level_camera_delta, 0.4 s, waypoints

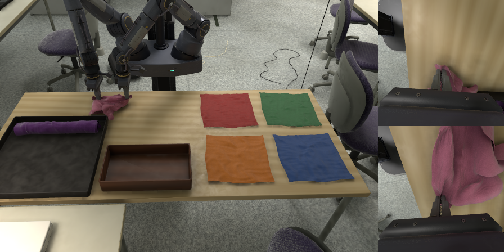R -456 913 1229, 0 100 0, -7 0 -100, 2. L -300 880 1197, 0 100 0, 4 0 -100, 2. Base. Camera 927, 1 67 74, 100 -1 0

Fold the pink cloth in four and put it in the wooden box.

R496473495500496500499 L500477503500500500501 B500500500
